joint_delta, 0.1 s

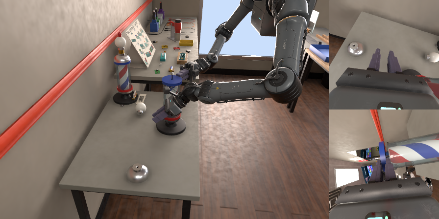R joints 26 29 -82 97 24 3 -56, 445 94 289, 59 81 0, 0 0 -100, 13. L joints 9 56 -45 103 5 -43 -112, 534 352 199, 76 9 -64, 12 -99 0, 24. Torso joints 569. Base. Camera 402 1251 822, 9 -84 -54, -99 -11 0

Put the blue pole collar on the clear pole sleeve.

R493491499474504519500487
